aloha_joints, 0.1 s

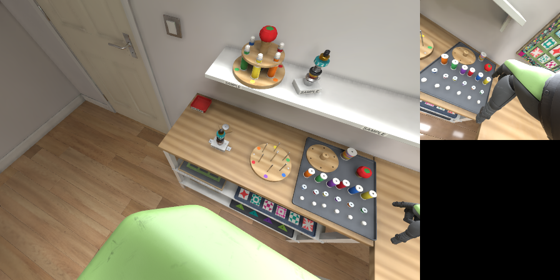R joints -53 110 105 -15 110, 444 -433 211, 0 0 -100, 100 0 0, 72, tips 15 -12 123, 15 105 124, 6 43 79, -10 40 72. Torso joints 870. Base. Camera 108 34 789, 44 26 -86, 51 -86 0
[-0.925, 1.925, 1.828, -0.257, 1.925, 0.75, 0.015, -0.012, 0.123, 0.015, 0.105, 0.124, 0.006, 0.043, 0.079, -0.010, 0.040, 0.072, 0.870, 0.000, 0.000, 0.000]

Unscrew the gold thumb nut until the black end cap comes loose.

[-0.926, 1.925, 1.826, -0.256, 1.925, 0.73, 0.015, -0.012, 0.123, 0.015, 0.102, 0.125, 0.006, 0.043, 0.074, -0.010, 0.040, 0.067, 0.870, 0.000, 0.000, 0.000]
